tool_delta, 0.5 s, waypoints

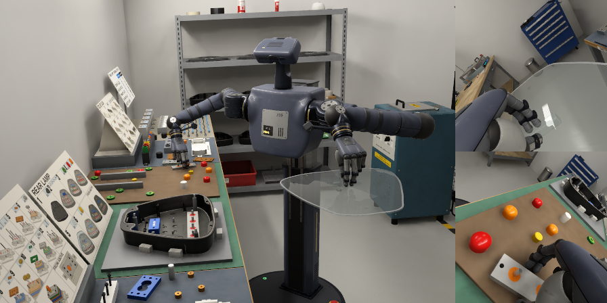R -246 708 2141, 1 100 0, 30 0 -95, 48, tips 15 15 124, 23 78 125, 6 79 125, -10 40 66, -22 39 60. L 342 500 1294, 3 98 -18, -15 19 97, 7, tips 16 -36 124, 24 -58 125, 6 -58 126, -10 -43 56, -22 -42 51. Base. Camera 734, -1 29 96, 100 4 0

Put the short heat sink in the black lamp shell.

R500500501500500500488t500506500i500494500m500494500r500500499l500500500 L500500498500500500493t503480492i498511496m500510496r500500500l501501501 B500500500
